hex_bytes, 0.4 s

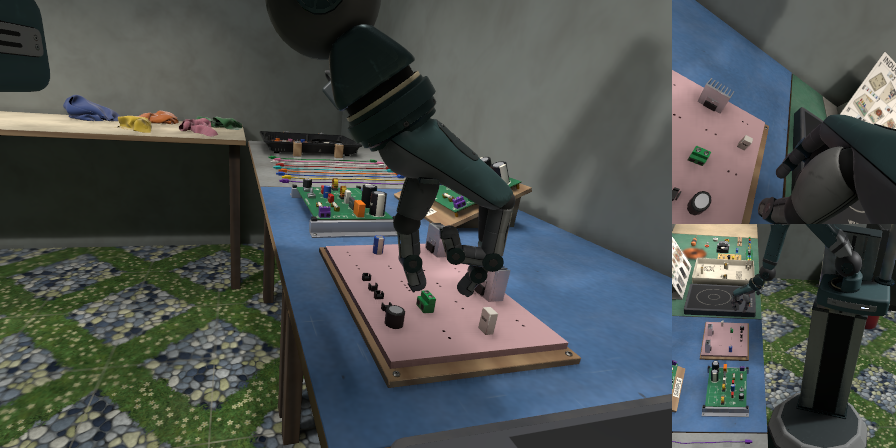R 105 147 302, 2 100 2, 100 -2 -7, 15, tips 15 26 124, 15 68 126, 6 44 74. Base. Camera 1044, 3 33 94, 100 -8 0

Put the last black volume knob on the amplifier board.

8107FA802800800800D828008008008008008008008008007777FF864
